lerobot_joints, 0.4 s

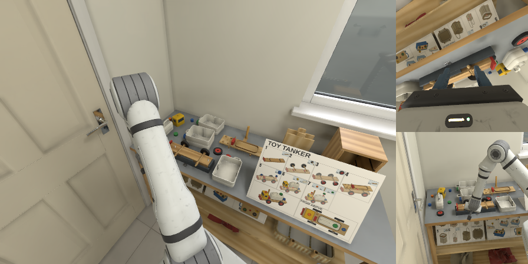R joints 22 40 124 75 -35 -3, 487 -308 837, 14 -66 -74, 97 -8 25, 58. Torso joints 491. Base. Head -51 39. Camera -23 84 1534, 49 -60 -63, -78 -63 0
{"j1.pos": 22.2, "j2.pos": 39.5, "j3.pos": 123.6, "j4.pos": 75.0, "j5.pos": -35.0, "j6.pos": -2.7, "grip.pos": 53, "t1.pos": 490.8, "forward.pos": 0.0, "left.pos": 0.0, "turn_left.pos": 0.0, "pan.pos": -50.9, "tilt.pos": 39.0}

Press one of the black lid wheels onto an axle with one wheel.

{"j1.pos": 21.6, "j2.pos": 37.8, "j3.pos": 123.3, "j4.pos": 71.8, "j5.pos": -31.9, "j6.pos": 33.1, "grip.pos": 73, "t1.pos": 490.8, "forward.pos": 0.2, "left.pos": 0.0, "turn_left.pos": 0.0, "pan.pos": -50.9, "tilt.pos": 39.0}
